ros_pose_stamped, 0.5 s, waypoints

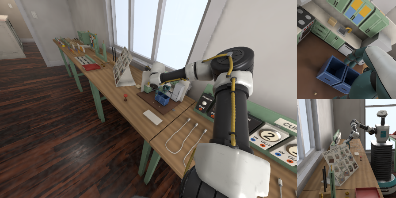R 480 -594 110, 2 -1 -100, -2 -100 0, 73, tips 15 3 124, 24 91 126, 7 91 125, -10 40 66, -21 39 59. Base. Head -45 30. Camera 146 -69 503, 51 -61 -61, -70 -71 13
pose: {position: {x: 0.4801, y: -0.5939, z: 0.1100}, orientation: {x: 1.000, y: -0.009, z: 0.010, w: 0.003}}
gripper: {position: 0.0731}
thumb: {thumb_x: 0.0152, thumb_y: 0.0030, thumb_z: 0.1243}
index: {index_x: 0.0235, index_y: 0.0910, index_z: 0.1255}
middle: {middle_x: 0.0067, middle_y: 0.0912, middle_z: 0.1255}
ring: {ring_x: -0.0098, ring_y: 0.0401, ring_z: 0.0658}
little: {little_x: -0.0210, little_y: 0.0388, little_z: 0.0594}
base: {forward: 0.0000, left: 0.0000, turn_left: 0.000}
head: {pan: -0.787, tilt: 0.523}

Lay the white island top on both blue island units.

pose: {position: {x: 0.4157, y: -0.4786, z: 0.1161}, orientation: {x: 1.000, y: -0.013, z: 0.004, w: 0.002}}
gripper: {position: 0.0742}
thumb: {thumb_x: 0.0153, thumb_y: 0.0022, thumb_z: 0.1243}
index: {index_x: 0.0235, index_y: 0.0915, index_z: 0.1255}
middle: {middle_x: 0.0066, middle_y: 0.0917, middle_z: 0.1255}
little: {little_x: -0.0207, little_y: 0.0389, little_z: 0.0595}
base: {forward: -0.0001, left: 0.0000, turn_left: 0.000}
